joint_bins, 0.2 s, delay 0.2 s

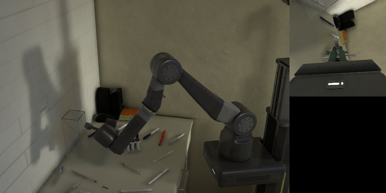R joints -9 58 81 -61 82 67, 609 -141 157, -13 -90 -41, -33 -36 87, 8. Torso joints 416. Base. Camera 630 1256 977, -12 -90 -43, -99 13 -1

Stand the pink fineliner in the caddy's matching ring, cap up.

132 127 119 145 138 164 0 128 128 128 128
